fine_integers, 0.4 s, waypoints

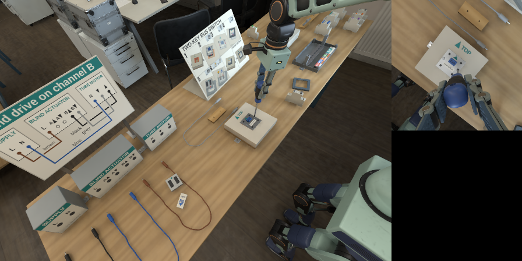R 503 -95 217, 3 8 -100, 81 -58 -2, 31. Base. Camera 284 413 743, 45 -34 -83, -72 -68 -12
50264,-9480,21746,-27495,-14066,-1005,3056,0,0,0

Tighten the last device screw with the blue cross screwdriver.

50218,-9475,21042,-31261,39,-1179,2520,-50,-16,1
